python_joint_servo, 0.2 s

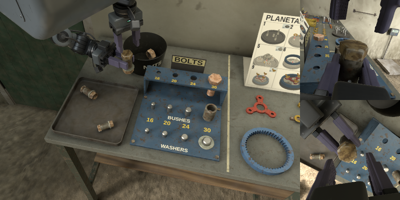R joints 74 -9 -112 96 -73 -18 121, 259 92 265, 0 0 -100, 97 -26 0, 53. L joints 19 44 -101 77 36 48 41, 256 96 189, 26 -97 0, -97 -26 0, 34. Torso joints 748. Base. Camera -185 -409 804, 46 42 -78, 67 -74 1
right.servo_j([1.288, -0.162, -1.950, 1.682, -1.270, -0.313, 2.108])
right.gripper.move(0.053)
left.servo_j([0.330, 0.772, -1.767, 1.347, 0.626, 0.846, 0.708])
left.gripper.move(0.034)
torso.move(0.748)
base.move(0.000, 0.000, 0.000)

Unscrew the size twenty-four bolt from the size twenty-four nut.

right.servo_j([1.282, -0.177, -1.948, 1.672, -1.273, -0.315, 2.113])
left.servo_j([0.331, 0.775, -1.768, 1.351, 0.627, 0.846, 0.706])
left.gripper.move(0.024)
